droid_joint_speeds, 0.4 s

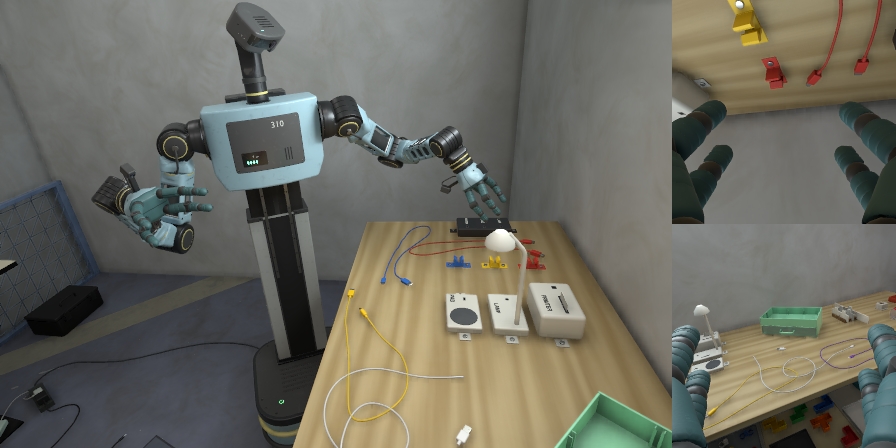R joints -2 14 25 137 -101 69 -117, 461 -207 341, 73 68 -6, 67 -73 -11, 112, tips 19 -66 131, 19 66 131, -19 66 131, -19 -66 131. L joints -39 39 49 129 35 -80 -48, 349 559 154, 45 42 -79, -72 69 -4, 77, tips 19 46 131, 19 -47 131, -19 -47 131, -19 47 131. Torso joints 735. Base. Camera 1203 -48 617, -89 17 -43, 24 96 -11

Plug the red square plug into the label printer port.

[0.00, 0.00, 0.00, 0.00, 0.00, 0.00, 0.00, 0.00, 0.000, 0.000, 0.000, 0.000, 0.000, 0.000, 0.000, 0.000, 0.000, 0.000, 0.000, 0.000, 0.08, 0.19, -0.07, -0.34, 0.27, -0.05, -0.18, 0.66, 0.000, -0.041, -0.041, 0.000, 0.037, -0.040, 0.000, 0.037, -0.040, 0.000, -0.037, -0.040, 0.000, 0.000, 0.000, 0.000]
